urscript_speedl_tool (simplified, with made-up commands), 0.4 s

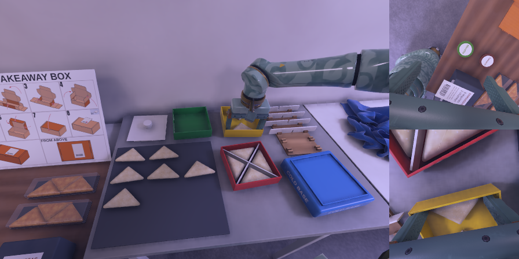R 173 443 434, 0 100 1, -100 0 4, 97. L -463 316 -68, 1 100 -1, -35 1 94, 110. Base. Head -21 46. Camera 471, 0 71 70, 100 0 0

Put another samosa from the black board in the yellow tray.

right: speedl(in_tool([-0.003, 0.000, -0.016, 0.00, 0.00, 0.00]), a=5)
right: rq_move(18)
left: speedl(in_tool([0.000, 0.000, 0.000, 0.00, 0.00, 0.00]), a=5)
left: rq_move(0)
set_base([0.000, 0.000, 0.000])
set_head([0.00, 0.00])
